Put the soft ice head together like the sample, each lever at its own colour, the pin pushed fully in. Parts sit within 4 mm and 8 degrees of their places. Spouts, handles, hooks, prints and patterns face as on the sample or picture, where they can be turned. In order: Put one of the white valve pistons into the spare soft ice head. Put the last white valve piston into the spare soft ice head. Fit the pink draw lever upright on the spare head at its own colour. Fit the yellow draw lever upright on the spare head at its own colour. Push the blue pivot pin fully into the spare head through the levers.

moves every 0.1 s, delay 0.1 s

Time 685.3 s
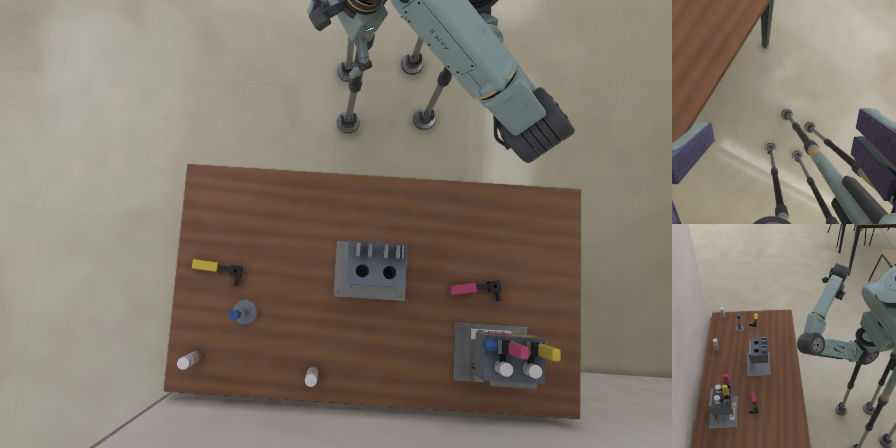C583 R505695359474596500452486587120e587680314

hold
B499498500
B497493500
B495487500
B493480500
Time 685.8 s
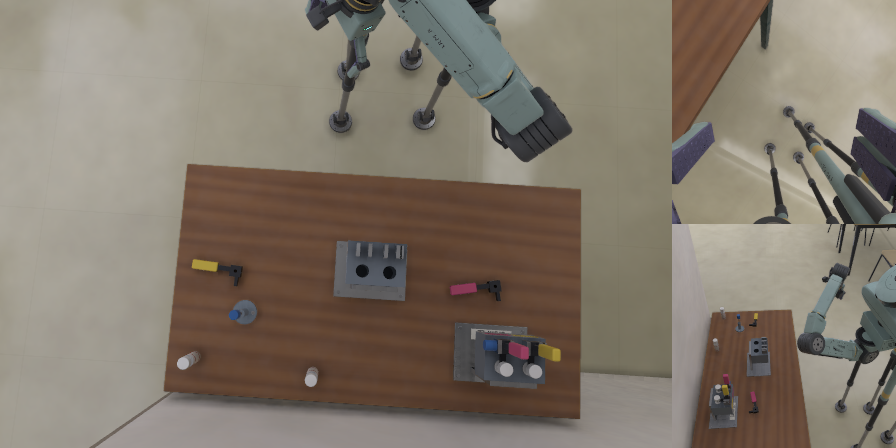C583 R503695359473596500452486587120e584680315

B490474500
B488469500
B487465500
B486463500
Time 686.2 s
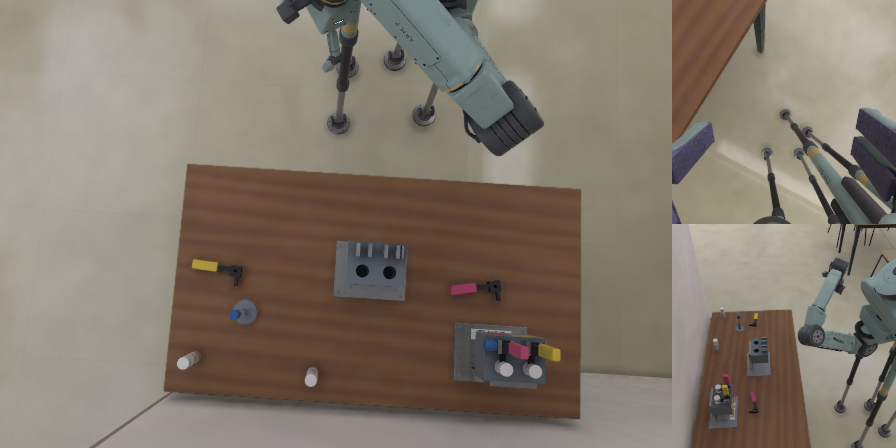C583 R489695363473596500452486587120e570680318

B485462500
B484460500
B485460500
B486461500
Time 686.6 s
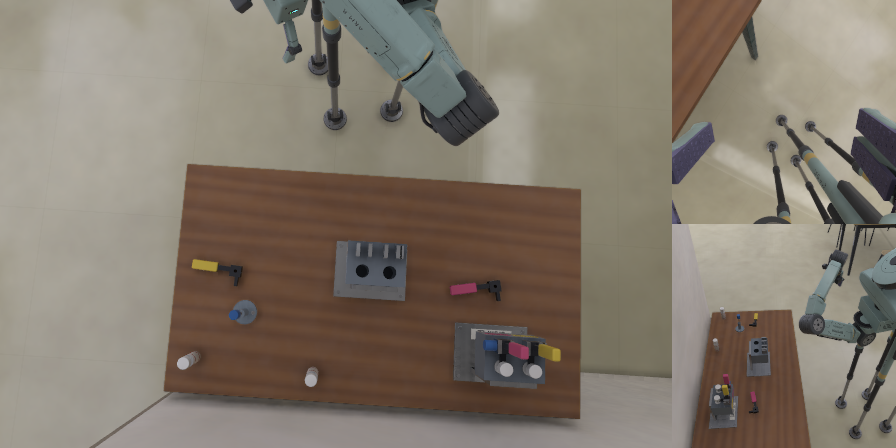C583 R470695367473596500452487587120e552680323

B487465500
B488469500
B490473500
B492479500
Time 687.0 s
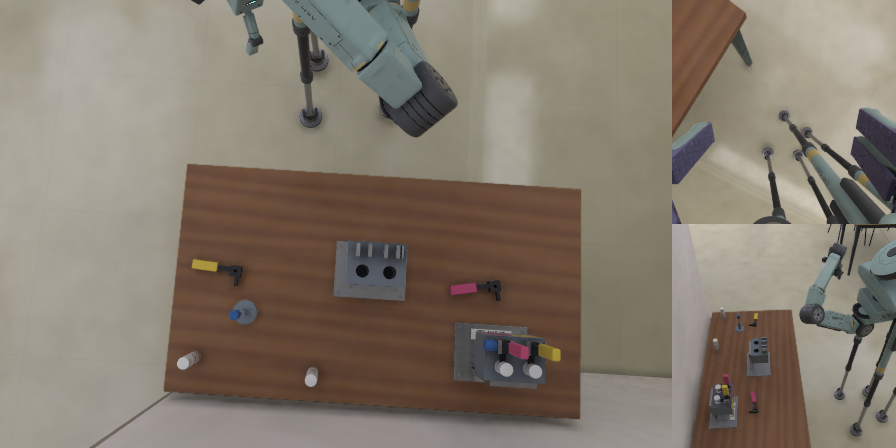C583 R455695371474596500452487587120e537680326

B494485500
B496491500
hold
hold
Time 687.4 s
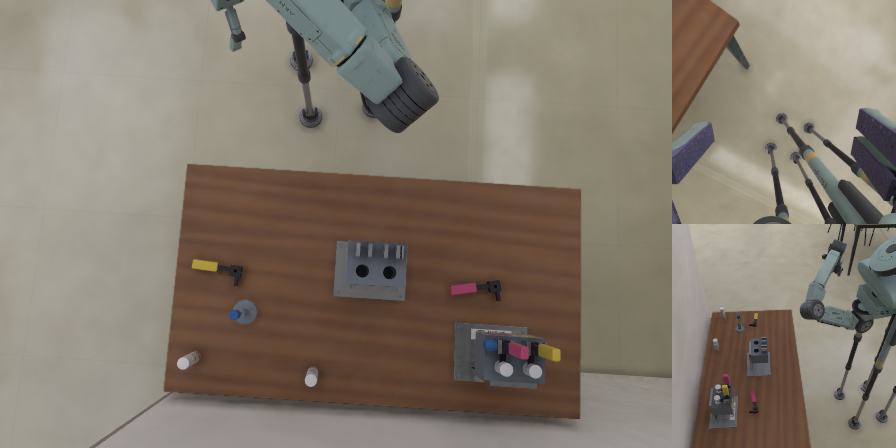C583 R451695372474596500452487587120e532680327

hold
hold
hold
R498501499500500500460
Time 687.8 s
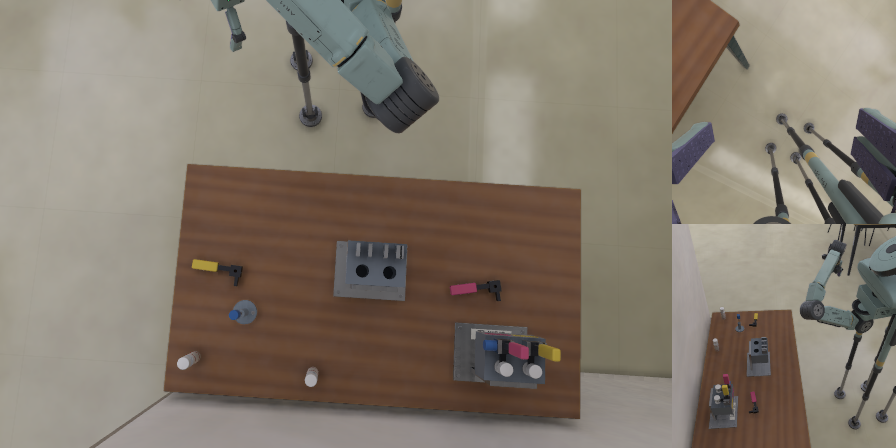C583 R451695372474596500452487587120e532680327

R496502496500500500460
R492506482499499500460
R489511467499498500460
R489515456498497500460
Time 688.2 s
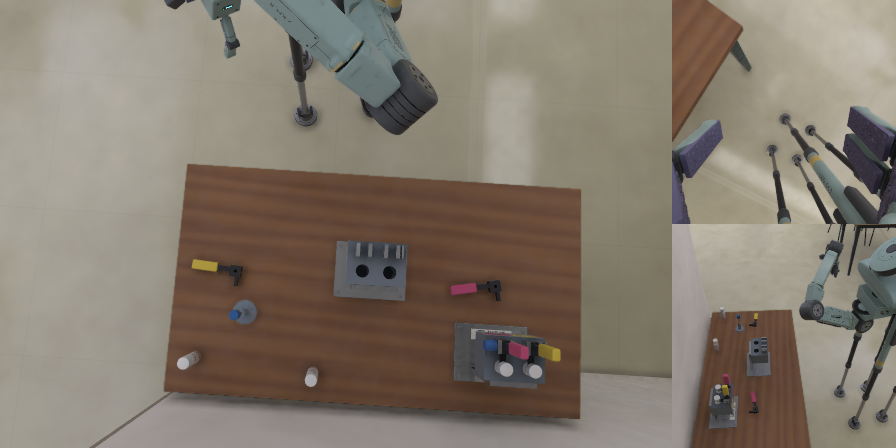C583 R448698364474596499450487586101e532683326

R489517451496495500460e504516493
R490517451494493500460
R490518450493492500500
R490517448493492501500
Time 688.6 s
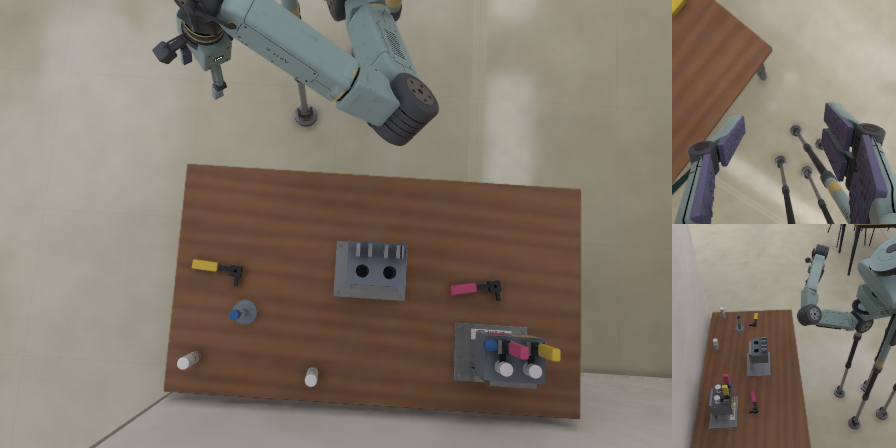C583 R443705343475596490443493582064e534688324

R490517449493492501500
R490518448492491501500e501508497
R490517449492491501500e499509496
R491517449492491502500
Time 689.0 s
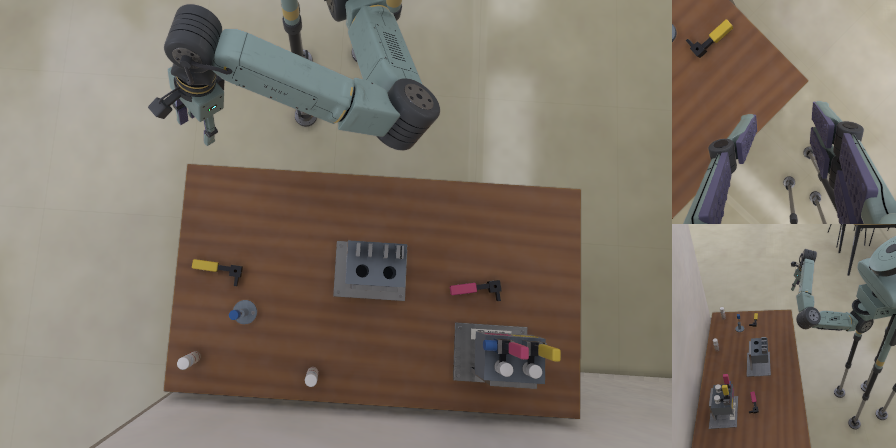C583 R438712323476595479434500575052e535691323

R491517449492491502500
R491517449492491502500
R490517449492491502500
R490517449491490503500
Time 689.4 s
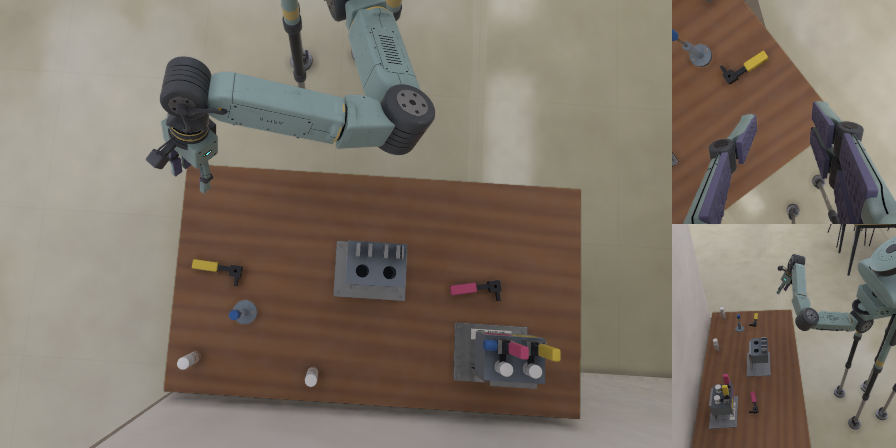C583 R434720301477591466424506565052e534694321

R490517449491490504500
R490516450491490504500e490512494
R490516450490490504500
R491517449490490504500
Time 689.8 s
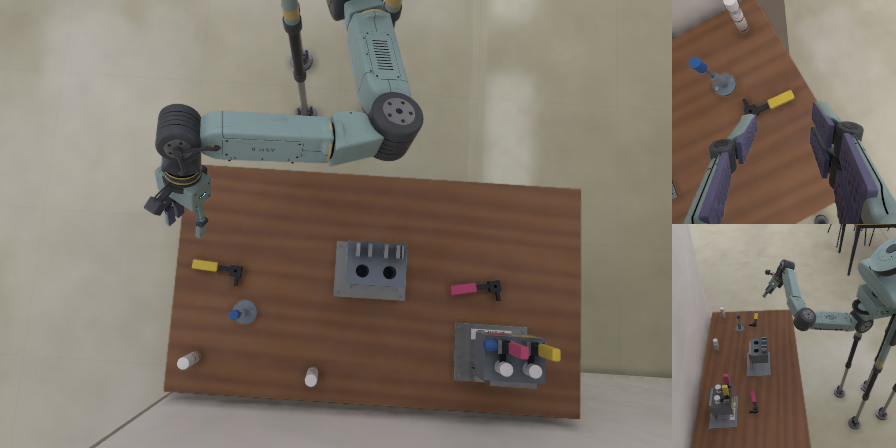C583 R429729276480584450414510550052e528699319

R491516450490490505500
R491516450490490505500
R491516451489490506500
R491515451489489507500
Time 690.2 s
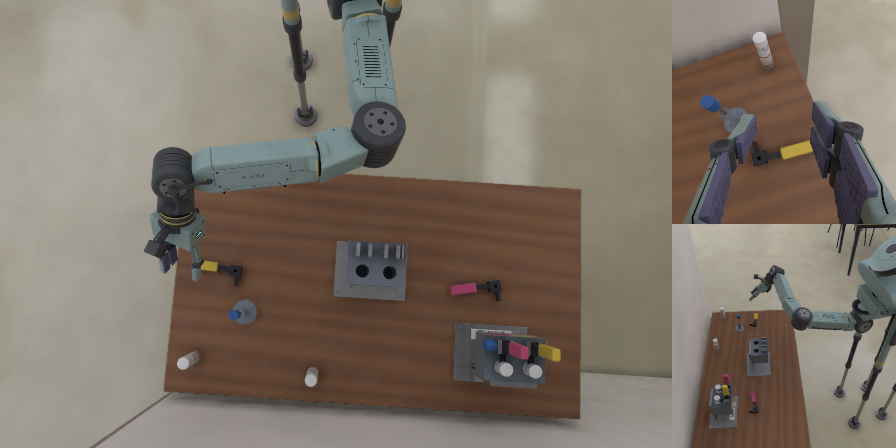C583 R425736254483575436407509535052e521703317

R491516451489489507500
R491515453488490507500
R492516453488491507500
R493514458490493507500
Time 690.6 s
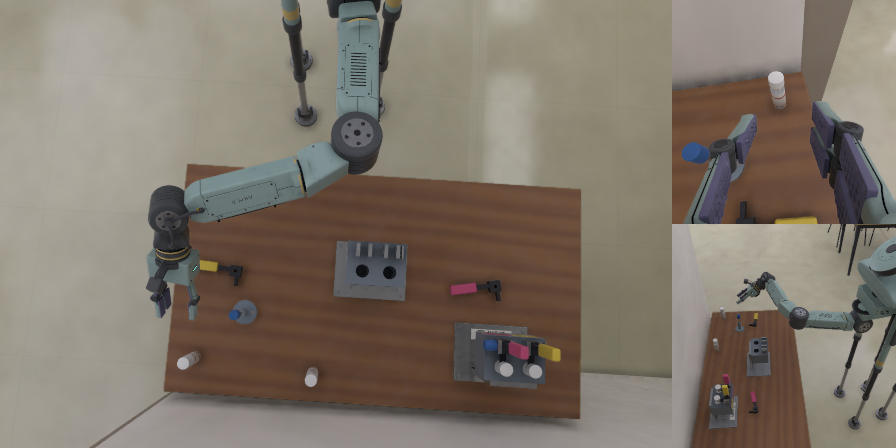C583 R421742235487564424402505521052e514709315

R494513464493495505500
R495509475496497503500
R497505487
R499501495
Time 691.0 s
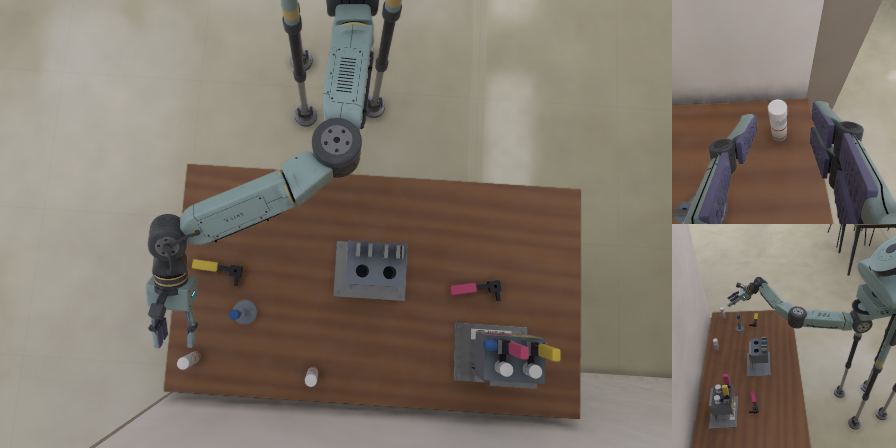C583 R419747221489557418401501514052e505716315

R500500499499500501500
hold
hold
R501507492
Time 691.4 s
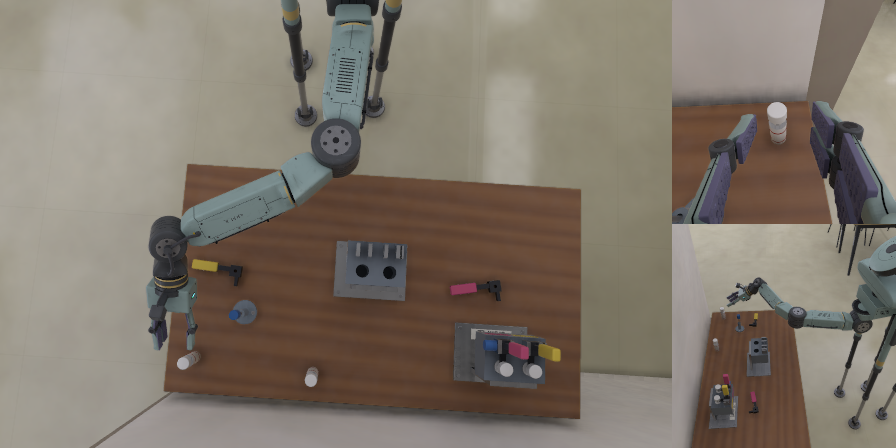C583 R419747221489556418401500514052e505716315

R503514484500500500487
R503518481
R501519481
R500518484
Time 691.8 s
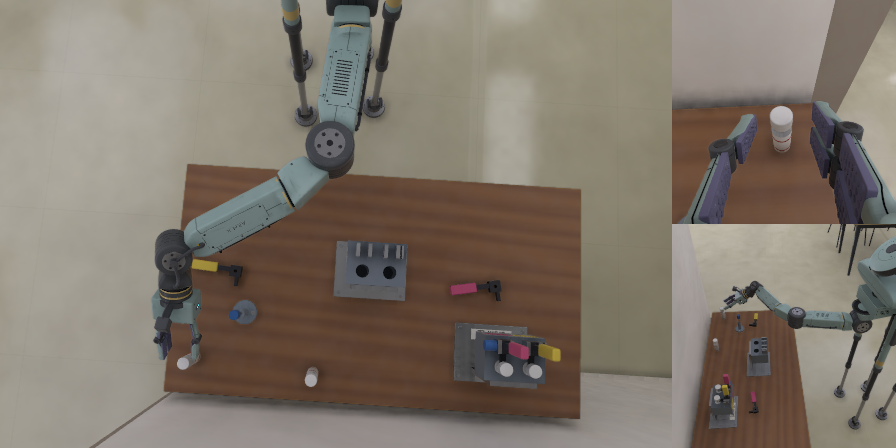C583 R420755213489556418401500513052e501720315

R499516486
R499512490
R499508494
R500503497
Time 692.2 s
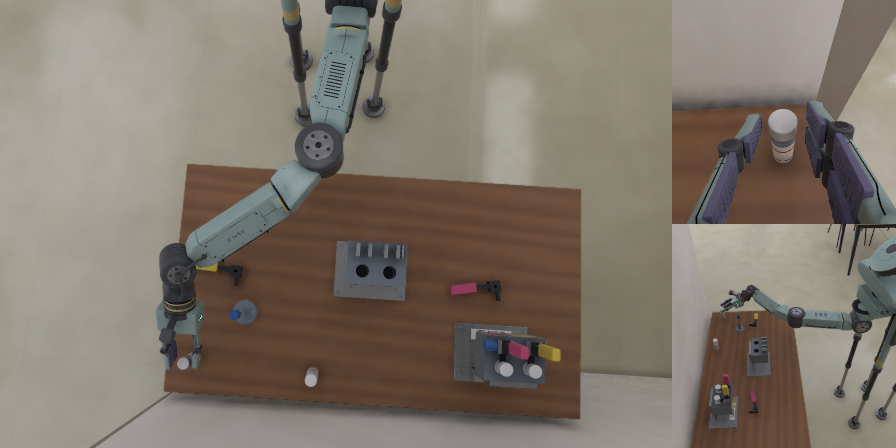C583 R419760209489556418401500514039e497724316

hold
hold
R500500500500500500461
hold
hold
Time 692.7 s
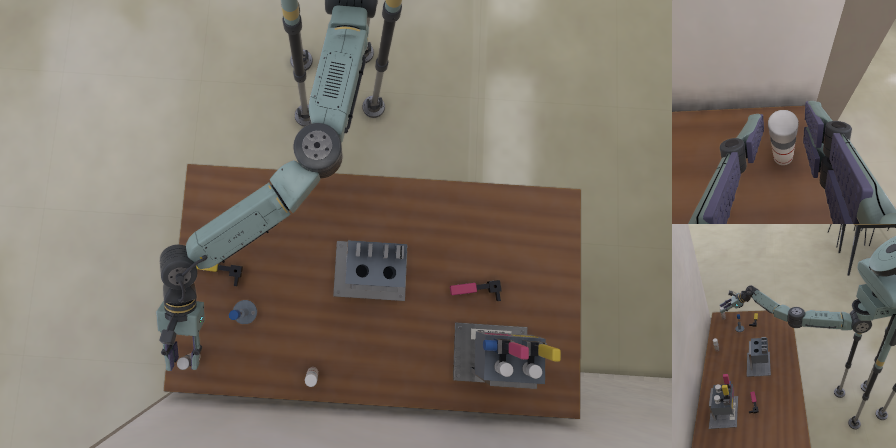C583 R420761208489556418401500514038e496724316

hold
hold
hold
hold
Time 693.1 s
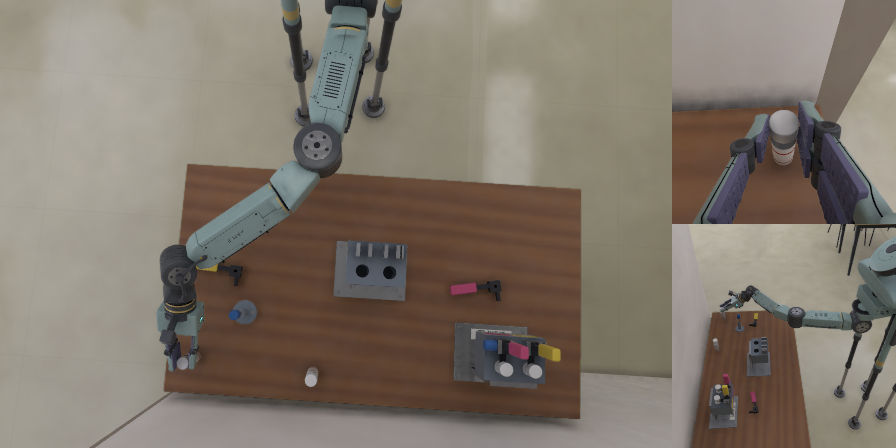C583 R419761208489556418401500514026e496724316

hold
hold
hold
R500494500
R502487501
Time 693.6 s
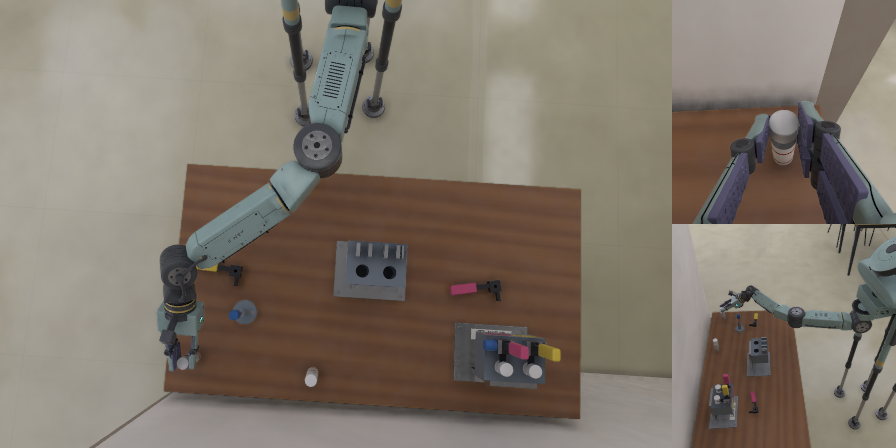C583 R419760208489556418401500514026e496723316

R511482506500499500500
R521480510500498500500
R531478514500496499500
R538475518501494499500
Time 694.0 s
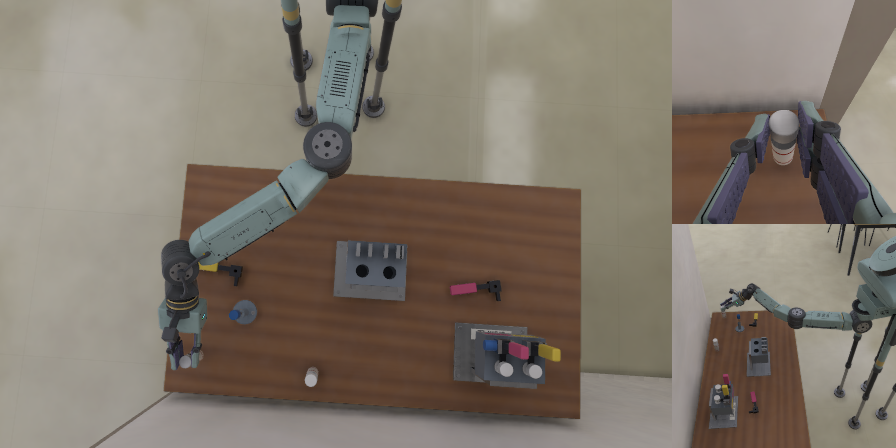C583 R424754211490556418401500512026e503720315

R540474520501494499500
R541473521501494499500
R541475521501494499500
R541475521501494499500
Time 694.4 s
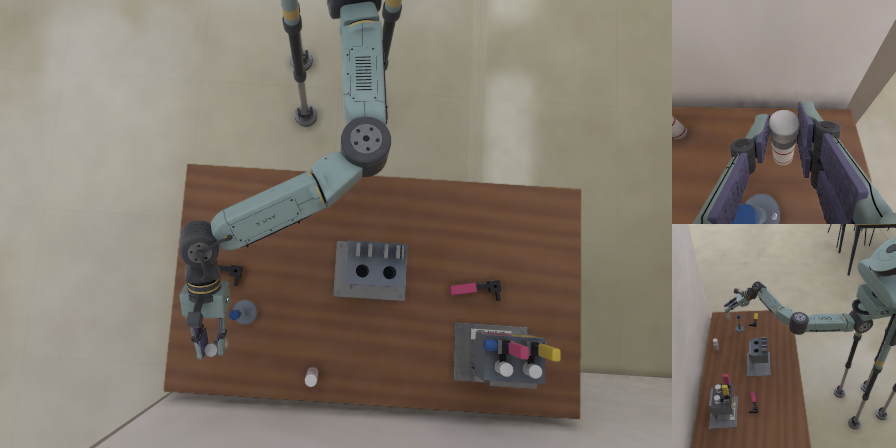C583 R444741220498556417400502503026e525711316

R542476522500494499500
R542477523500494500500e536482512
R542479523501494500500e535483514
R543481522501494500500e535486516
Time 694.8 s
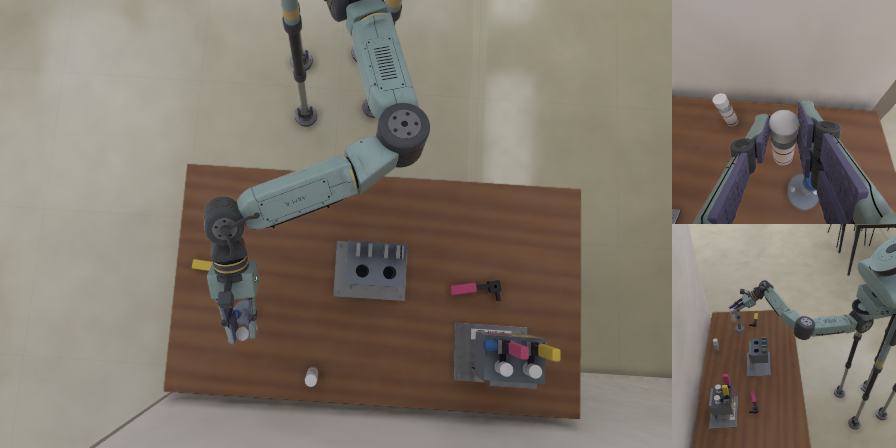C583 R462731230506556417400502495026e542704321

R544482523500494500500
R545483524500494501500
R545485524500495501500
R545488524500495500500
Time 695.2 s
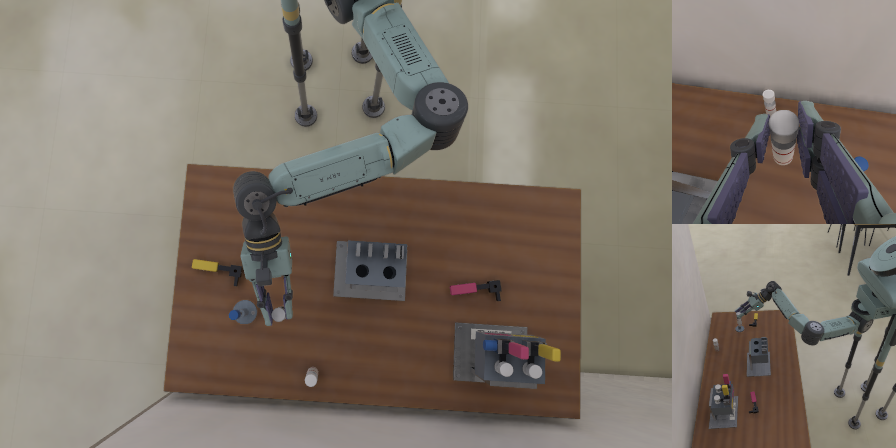C583 R481723240512556418401501487026e558700329

R545490524500495500500
R546491524500495501500
R546493524500495501500
R546495524500495501500
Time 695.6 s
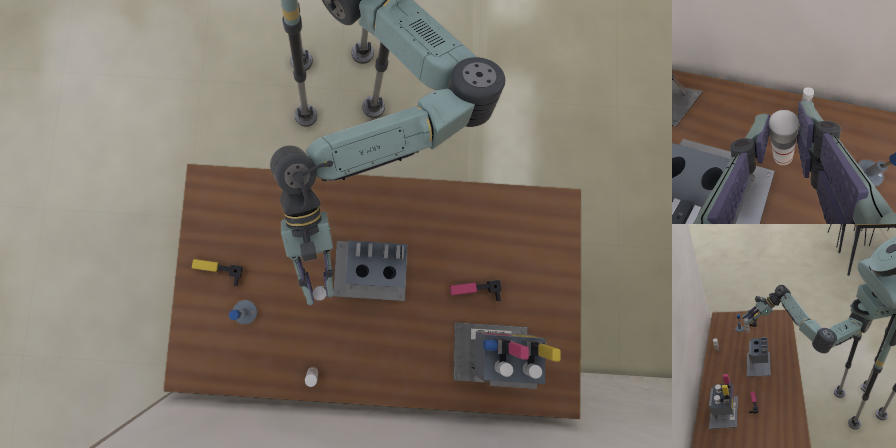C583 R501719250517555418402500480026e574699341

R538498520500496501500
R530502515
R518503509
R507502503
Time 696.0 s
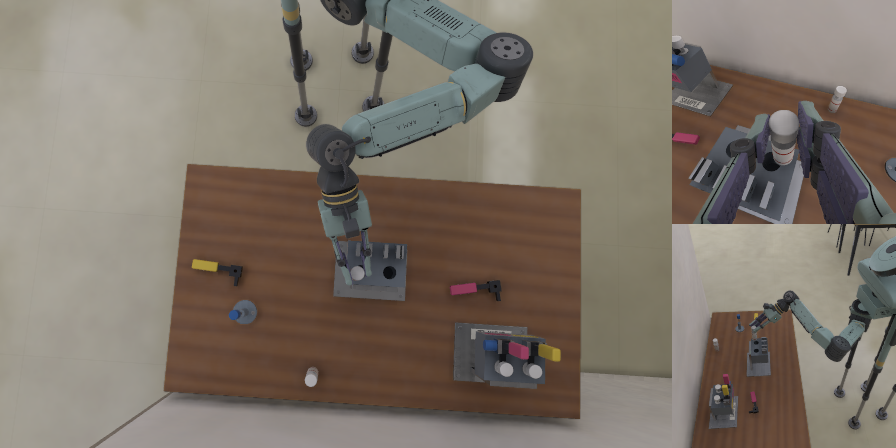C583 R517718258519555419403499476026e583701351

hold
R500500500
hold
hold
R501505500
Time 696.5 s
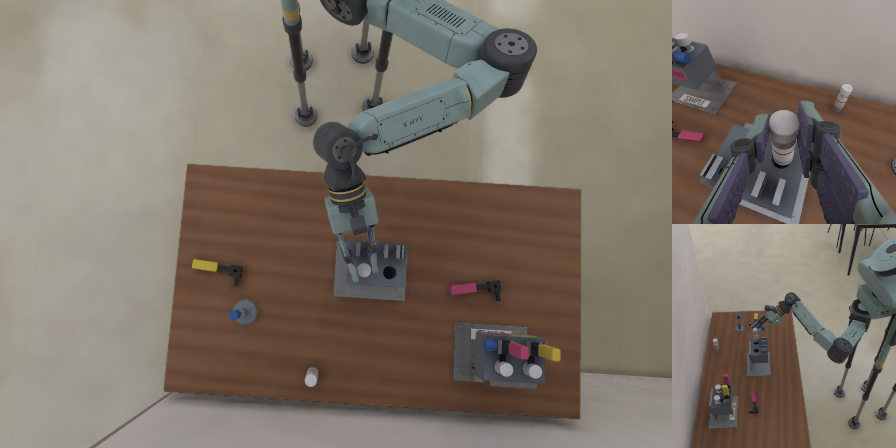C583 R518719258520556419403499476026e583701351

R502510501
R502511500
R501511500
R500512499
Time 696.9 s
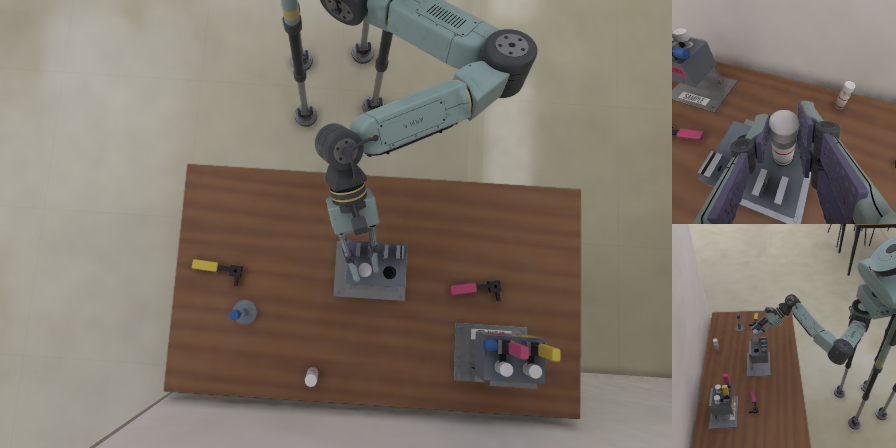C583 R518722258520555419403499476026e584702351

R500514499
R500513499
R500510499
R500506499
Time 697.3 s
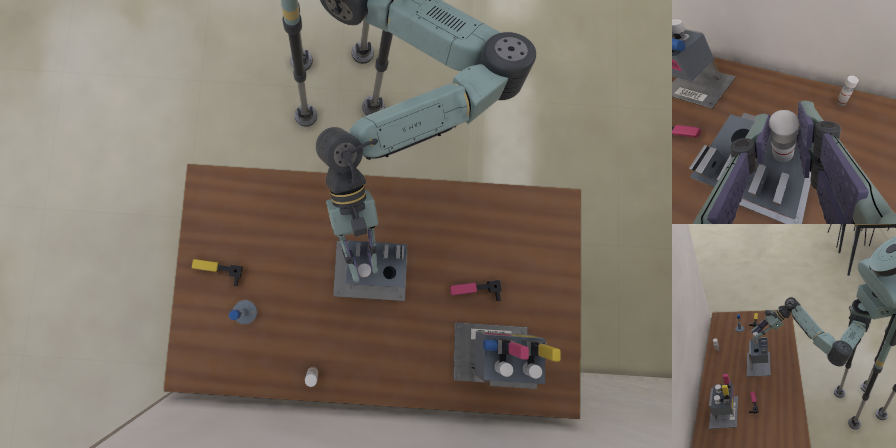C583 R518727258520555419403499476026e585705351

hold
hold
hold
R500507500
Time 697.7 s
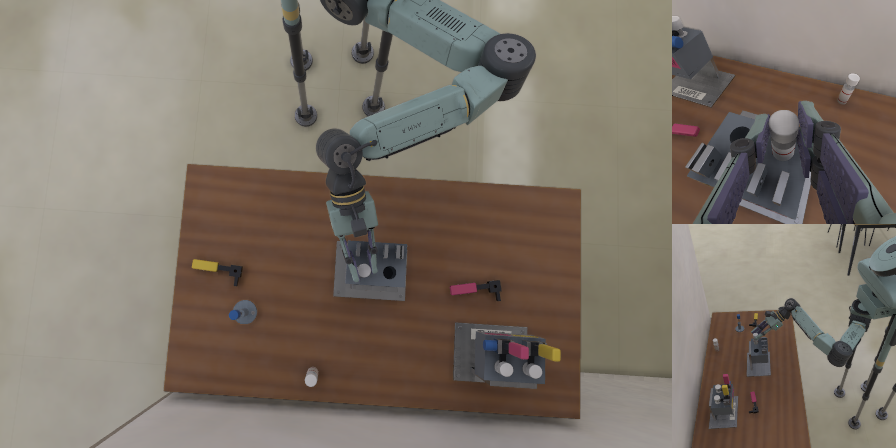C583 R518728258520555419403499476026e585705351

R500512500
R500515499
R500514499
R500514499
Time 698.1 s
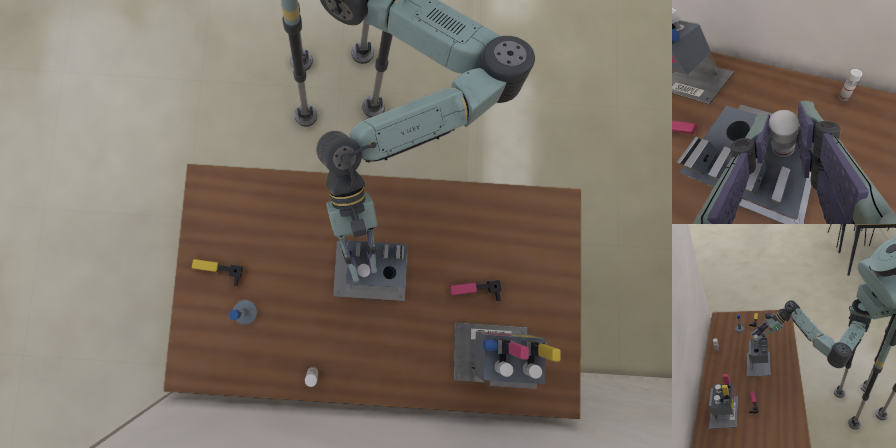C583 R518733258520555419403499476026e585708351

R500514499
R500512499e499502499
R500508499
R500506500
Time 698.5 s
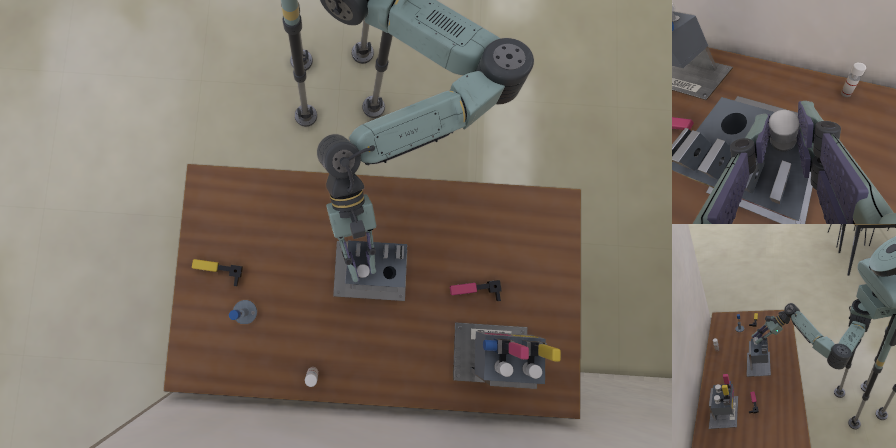C583 R518736258520555419403499476026e585709351

hold
hold
R500503499
R500501499502500500512
hold
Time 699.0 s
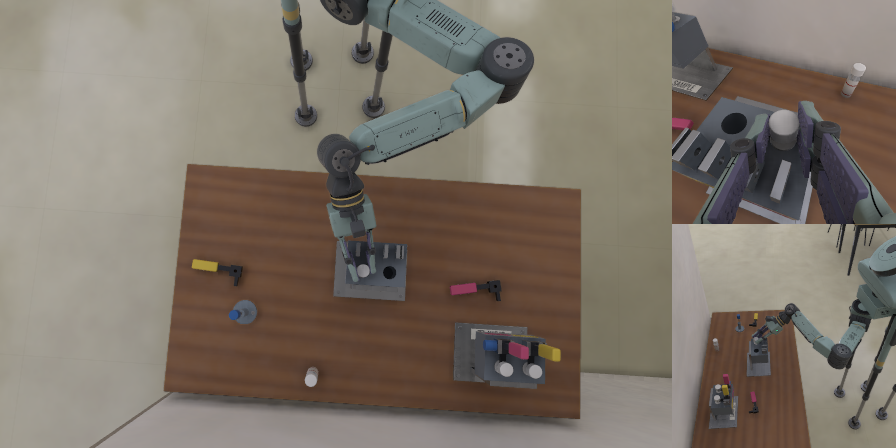C583 R518736258520555419403499476026e585709351

R500499500
hold
hold
hold
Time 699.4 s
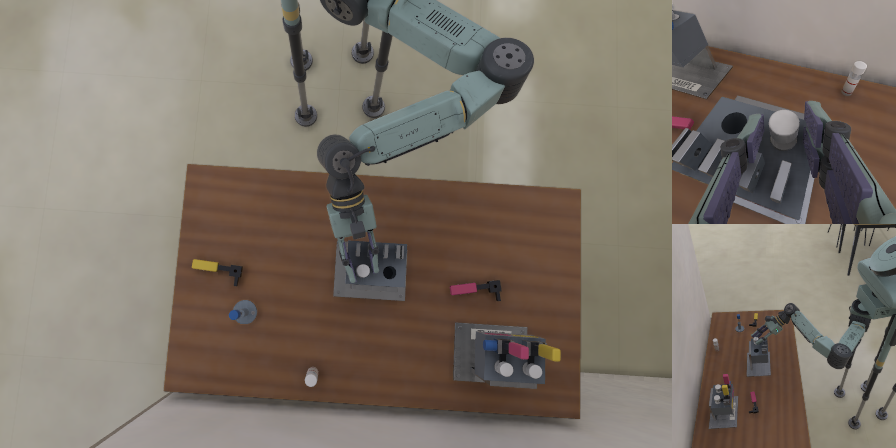C583 R518736258520556419403499476038e585709351

R499491502
R498483505
R497482504
R494486498500499500514
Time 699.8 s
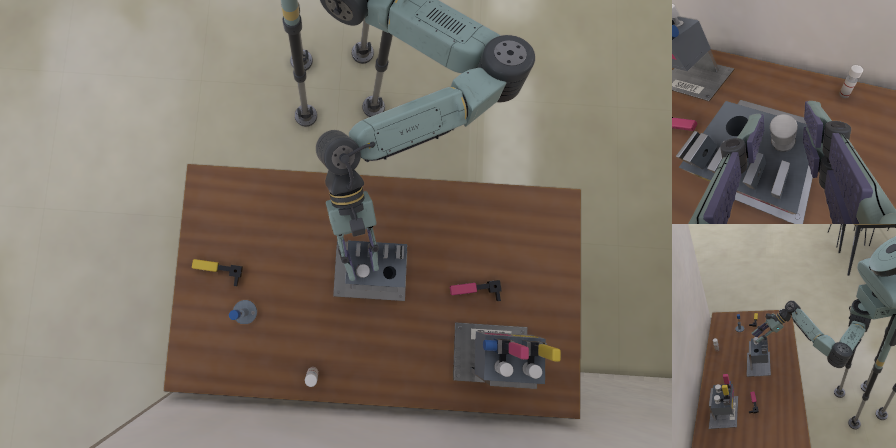C583 R517731260520556420403499476038e585706351

R486496481500498500500
R479506465500497500500
R476512458500496499500
R475514457500496499500
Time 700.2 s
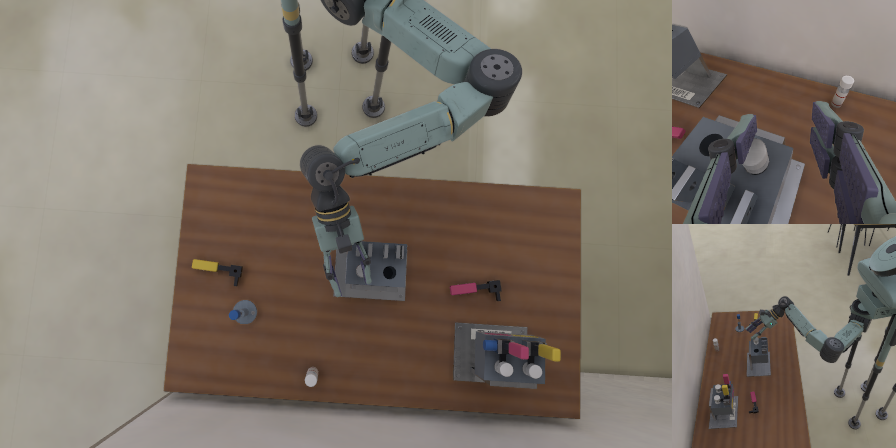C583 R509732247524556421404500471052e574705339

R476516458499496500500
R476518459499497500500
R476519458500497500500
R477518459500497500500
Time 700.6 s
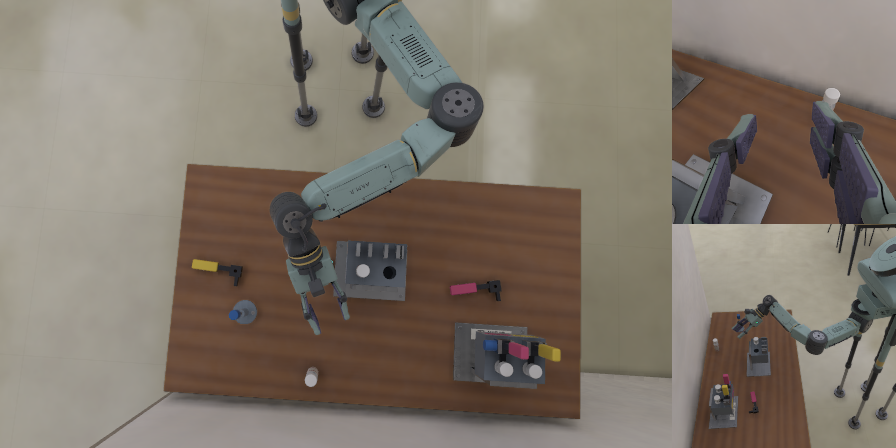C583 R498739228528557423406500466052e556709326

R476519459499498500500
R477520459499498500500
R481518463
R485515471499499500500
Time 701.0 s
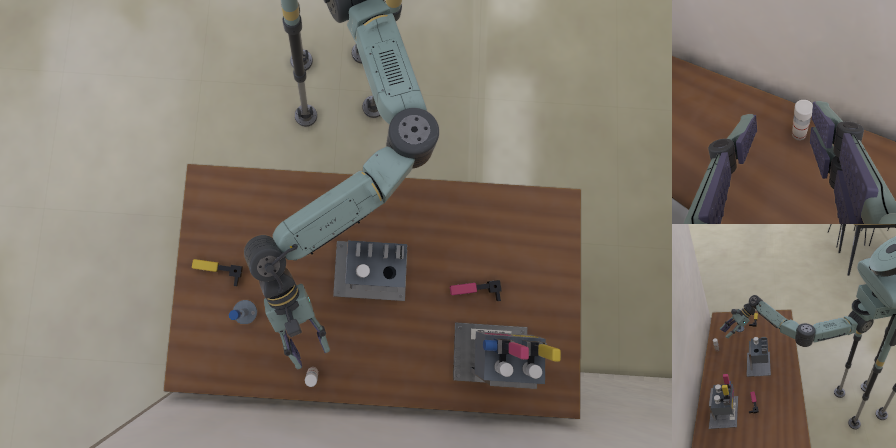C583 R488747211531557424407500462052e537715318

R491510482
R496506491
R500502496
hold
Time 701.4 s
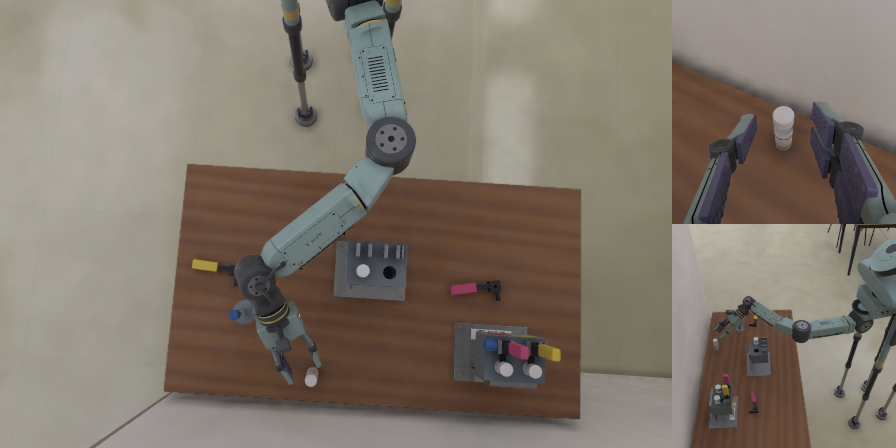C583 R486750206532556424408500462052e531717316

hold
hold
R503509494
R506518487500501500487
R507522485
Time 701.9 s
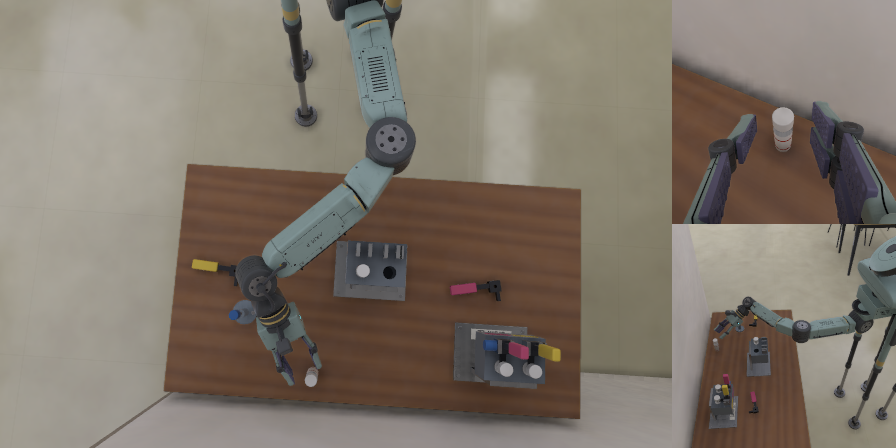C583 R487753204532556423408500462052e530719316

R506519486
R504514490
R503510493
hold
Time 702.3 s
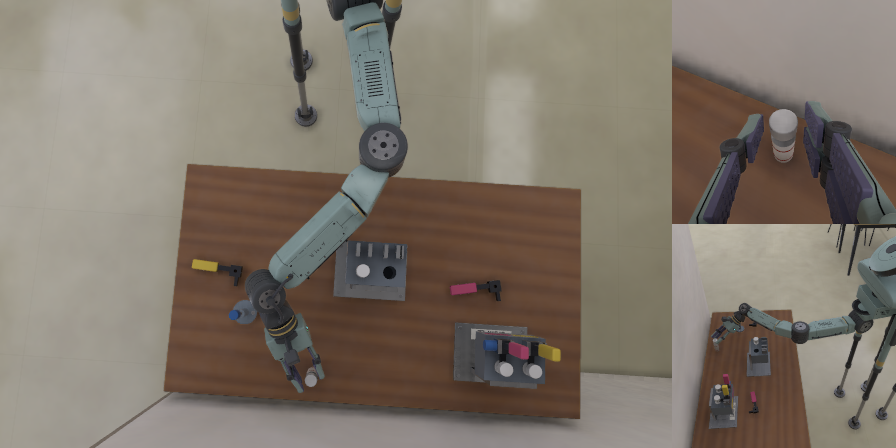C583 R489760199531556423407500463039e528723315

hold
R500499500500500500461
hold
R500500500
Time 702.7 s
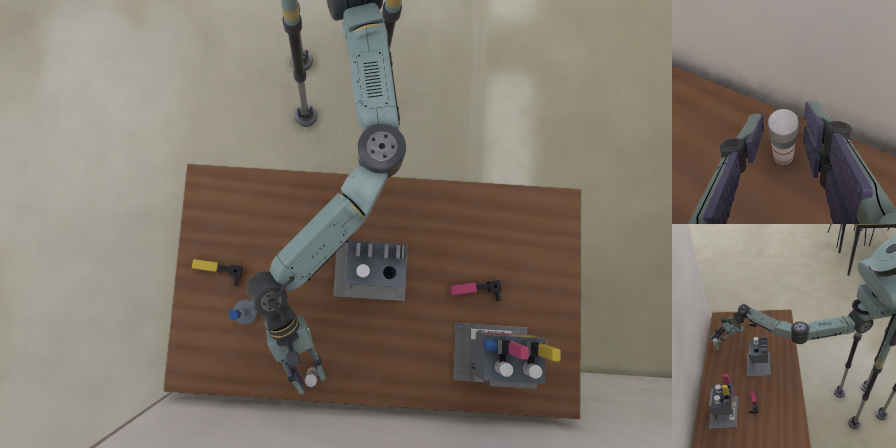C583 R489761198531556423407500463035e528723315

hold
hold
hold
hold
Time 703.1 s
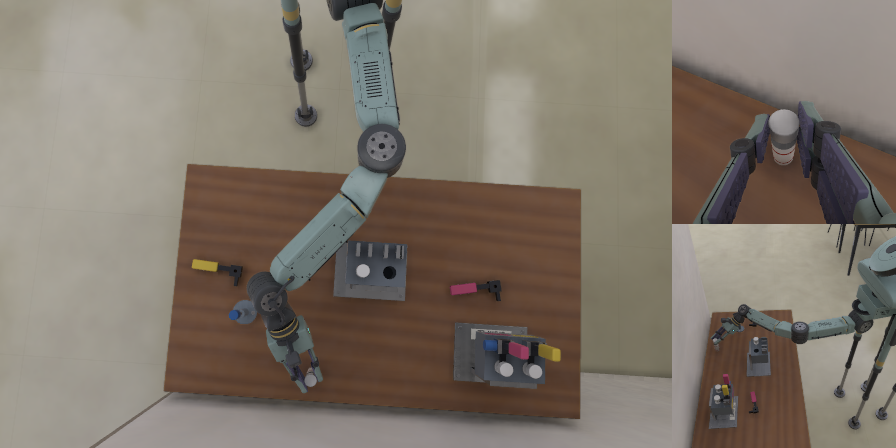C583 R489761198531556423407500463026e528723315

hold
R500493500
R501486502
R507478509
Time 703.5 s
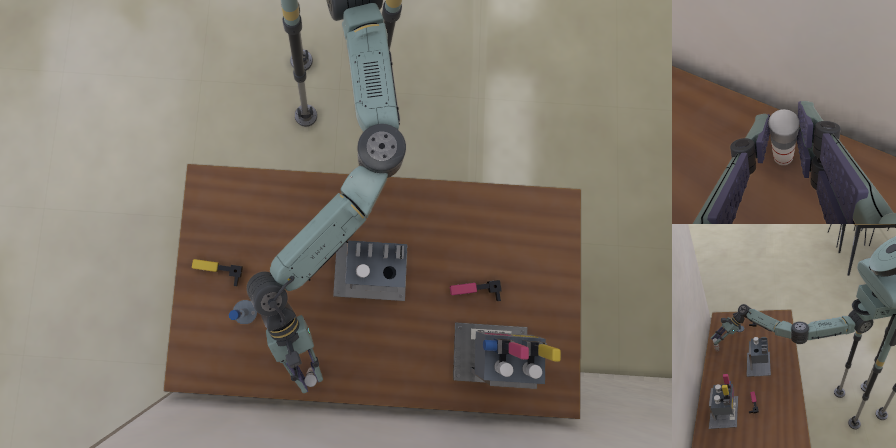C583 R489759198531556423407500463026e528721315

R514473517500501500500
R520467524500503500500
R523463528501505500500
R524463530501505500500e544476520
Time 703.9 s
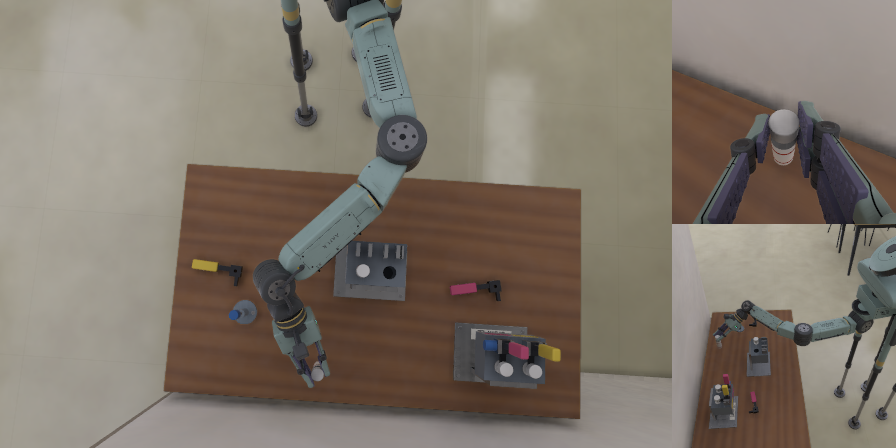C583 R496746206529556422406500466026e544714320

R524463531500505500500
R525465533501505500500
R526467535501505500500
R527471537500506500500
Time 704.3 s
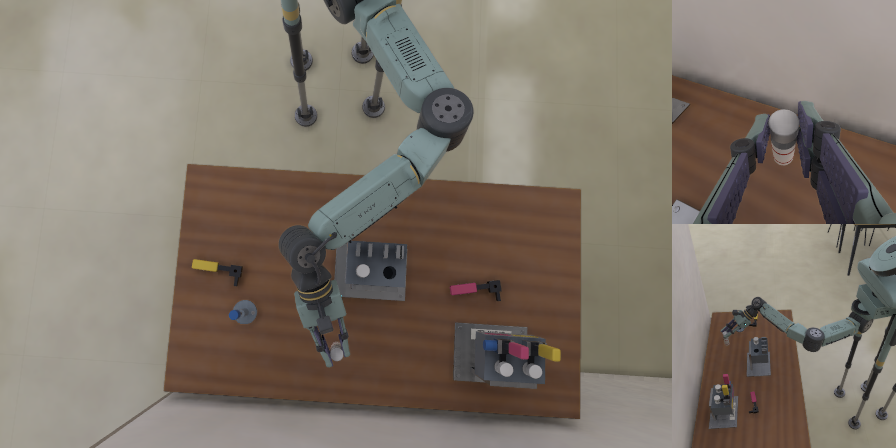C583 R506732218523556420404500472026e558707327

R528474539500506500500
R529479540501506500500
R529484542501506500500
R529490543500507500500
